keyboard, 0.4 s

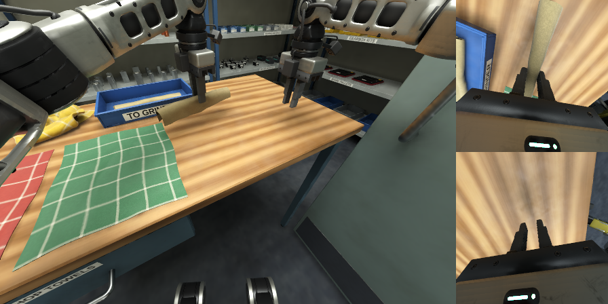R 190 203 445, 0 100 0, 45 0 -89, 21. L -86 186 439, -2 100 4, 62 5 -78, 22. Base. Head -3 43. Camera 1119, 0 68 73, 100 0 0

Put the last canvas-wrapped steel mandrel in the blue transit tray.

L> a57 r10 w19 i3 e3 j2 x10
